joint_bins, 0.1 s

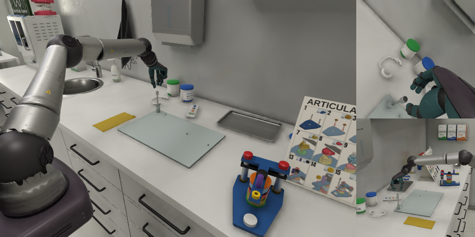R joints -41 63 -52 48 50 47 -8, 752 281 176, 0 0 -100, 98 20 0, 28, tips 15 26 125, 23 69 126, 7 68 126, -10 40 66, -21 39 60. Torso joints 680. Base. Camera -4 -484 549, 68 56 -48, 63 -77 -1

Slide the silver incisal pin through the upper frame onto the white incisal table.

128 131 131 130 129 123 127 75 128 128 128 128 128 128 128 128 128 128 128 128 128 128 128 128 128 128 128
